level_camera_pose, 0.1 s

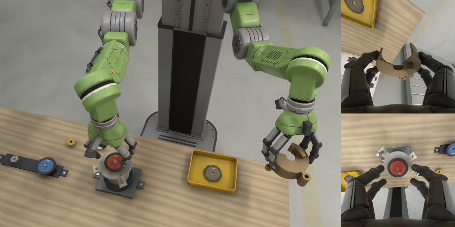R -134 695 409, 0 100 0, -95 0 31, 58, tips 18 -37 147, 18 37 147, -18 37 147, -18 -37 147. L 335 663 387, 6 93 -37, 98 1 19, 80, tips 18 49 146, 18 -47 147, -18 -47 146, -18 49 147. Base. Camera 859, 3 78 62, 100 -3 0
R466674352500600500405500531058t500500500i500500500m500500500r500500500 L584666347506593463598501519080t500500500i500500500m500500500r500500500 B500500500

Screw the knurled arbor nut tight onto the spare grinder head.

R465669354499599488404502529059t500500501 L584666347506593463598501519065t499469495i505551486m505550486r505447485
